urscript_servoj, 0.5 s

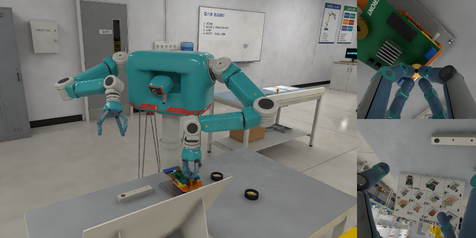R joints 57 42 -60 129 39 -84 -6, 429 -82 1118, 55 28 -79, -17 96 23, 96, tips 0 -55 123, 96 0 109, 0 55 123, -93 0 112. L joints 44 54 -66 116 61 -83 29, 353 242 953, -1 2 -100, -77 63 2, 13, tips 0 13 123, 13 0 123, 0 -13 123, -13 0 124. Torso joints 624. Base. Camera 1285 545 1498, -89 -35 -30, -37 93 2
servoj([0.9863, 0.7300, -1.0535, 2.2436, 0.6724, -1.4627, -0.1032]) # right
rq_move(61) # right
set_thumb([0.000, -0.055, 0.123]) # right
set_index([0.096, 0.000, 0.109]) # right
set_middle([0.000, 0.055, 0.123]) # right
set_ring([-0.093, 0.000, 0.112]) # right
servoj([0.7618, 0.9413, -1.1580, 2.0202, 1.0601, -1.4534, 0.5091]) # left
rq_move(229) # left
set_thumb([0.000, 0.013, 0.123]) # left
set_index([0.013, 0.000, 0.123]) # left
set_middle([0.000, -0.013, 0.123]) # left
set_ring([-0.013, 0.000, 0.124]) # left
set_torso([0.624])
set_base([0.000, 0.000, 0.0000])

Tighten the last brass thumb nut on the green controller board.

servoj([0.9857, 0.7299, -1.0544, 2.2433, 0.6709, -1.4621, -0.1031]) # right
rq_move(60) # right
set_ring([-0.097, 0.000, 0.108]) # right
servoj([0.6099, 0.8740, -0.9621, 2.0195, 0.9862, -1.5819, 1.6068]) # left
rq_move(230) # left
set_thumb([0.000, 0.012, 0.123]) # left
set_ring([-0.014, 0.000, 0.124]) # left
